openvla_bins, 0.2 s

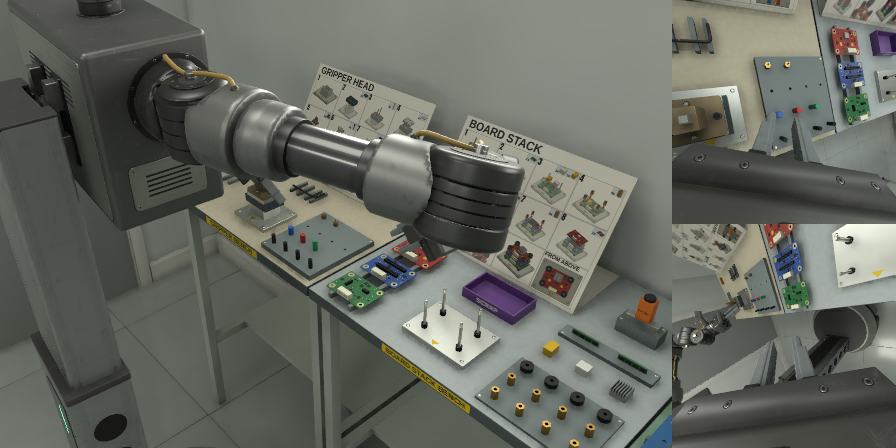R 116 27 1180, -41 29 87, 43 90 -9, 22. L -135 -64 1577, 58 72 38, 28 26 -92, 24. Base. Camera 1774, -1 -84 -54

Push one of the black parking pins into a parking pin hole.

128 128 128 128 128 128 52 123 144 117 158 173 132 55 128 128 128
